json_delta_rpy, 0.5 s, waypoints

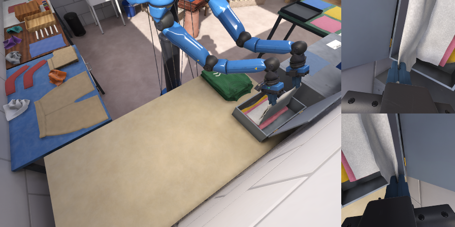R 780 -44 1042, 54 -10 -84, 83 -15 54, 4. L 818 167 1043, 53 -10 -84, -83 15 -54, 4. Base. Camera 773 -789 1792, -41 32 -85, 69 72 -6

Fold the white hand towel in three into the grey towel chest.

{"right": {"position": {"x": 32.5, "y": -6.3, "z": -34.8}, "rotation": {"roll": -0.9, "pitch": -3.3, "yaw": 0.3}, "grip": 0.00}, "left": {"position": {"x": 32.3, "y": -6.0, "z": -35.8}, "rotation": {"roll": -1.0, "pitch": -3.7, "yaw": 0.4}, "grip": 0.00}, "base": {"forward": 0.0, "left": -0.2, "turn_left": 0.0}}
